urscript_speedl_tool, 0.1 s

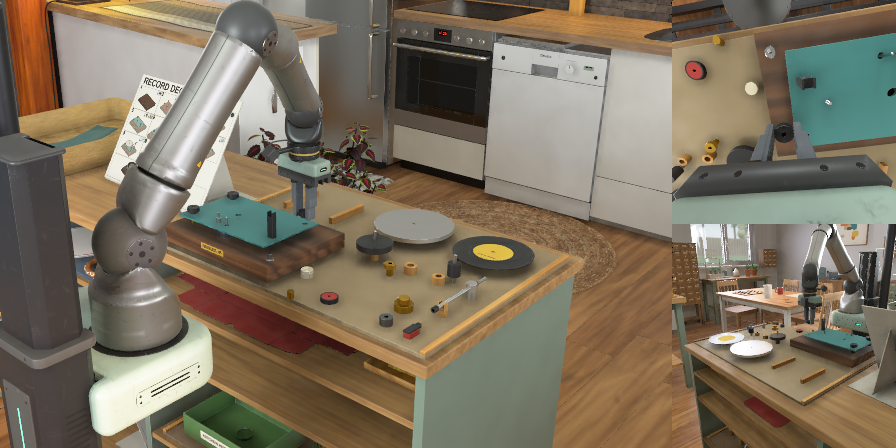R -61 663 1665, 0 100 0, -72 0 70, 26. Base. Camera 784, 0 38 92, 100 -1 0

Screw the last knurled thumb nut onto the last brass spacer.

speedl(in_tool([0.025, 0.177, -0.023, -0.01, -0.04, -1.40]), a=5)
rq_move(216)
set_base([0.000, 0.000, 0.00])
